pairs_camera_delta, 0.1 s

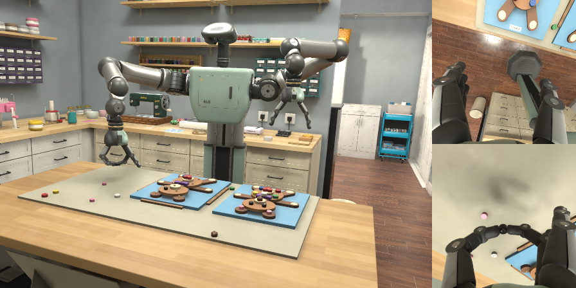R -399 87 1457, -3 98 18, 85 -7 52, 9, tips 0 -16 128, 23 89 140, 0 11 130, -23 85 142. L 301 -85 1472, -4 98 19, -98 -8 20, 126, tips 0 76 145, 23 -74 147, 0 -74 147, -23 -74 147. Base. Camera 1324, 4 -98 -19

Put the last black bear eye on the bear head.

R: position x=+51 y=+0 z=-35 rotation rx=+0.5 ry=+2.0 rz=+0.3 grip=-9 thumb thumb_x=+0 thumb_y=+9 thumb_z=-4 index index_x=+0 index_y=-3 index_z=+1 middle middle_x=+0 middle_y=-14 middle_z=-8 ring ring_x=+0 ring_y=+3 ring_z=-2 | L: position x=+1 y=+1 z=-1 rotation rx=+0.1 ry=+0.0 rz=+0.1 | base forward=+0 left=+0 turn_left=+0.0
